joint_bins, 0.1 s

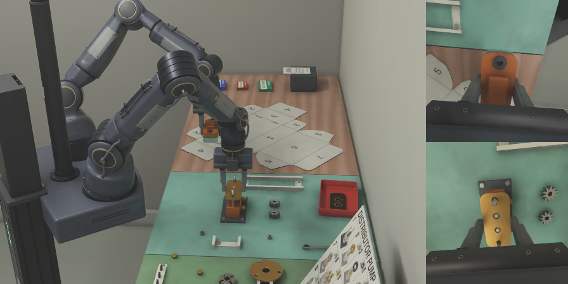R joints 42 28 35 117 -51 49 -28, 388 -300 942, 0 0 -100, 82 -57 0, 48. L joints -19 50 20 87 -36 63 -69, 462 -36 998, 0 0 -100, -82 57 0, 48. Torso joints 580. Base. Camera -436 -1711 1911, 42 79 -45, 87 -49 -3

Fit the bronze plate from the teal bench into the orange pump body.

127 130 127 128 126 127 129 88 128 128 128 128 128 128 128 88 128 128 128 128
